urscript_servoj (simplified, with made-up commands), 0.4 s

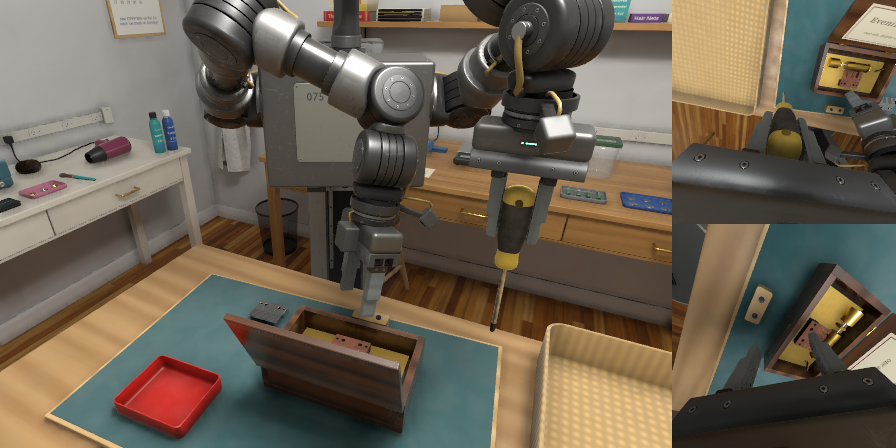R joints 120 -12 -117 92 -68 21 79, 500 15 102, 15 -16 -97, 93 37 9, 66. L joints 134 11 -131 80 -70 47 125, 579 190 259, 0 1 -100, -44 -90 -1, 33. Torso joints 680. Camera 1002 -7 488, -88 -2 -47, -1 100 -1
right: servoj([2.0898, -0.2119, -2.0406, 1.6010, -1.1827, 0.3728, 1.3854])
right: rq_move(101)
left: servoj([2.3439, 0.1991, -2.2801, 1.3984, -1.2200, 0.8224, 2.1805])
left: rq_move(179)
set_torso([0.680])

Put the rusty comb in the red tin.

right: servoj([2.1225, -0.2479, -2.1250, 1.6470, -1.1357, 0.1753, 0.7892])
left: servoj([2.3417, 0.1987, -2.2796, 1.3982, -1.2188, 0.8207, 2.1816])
left: rq_move(254)
set_torso([0.681])
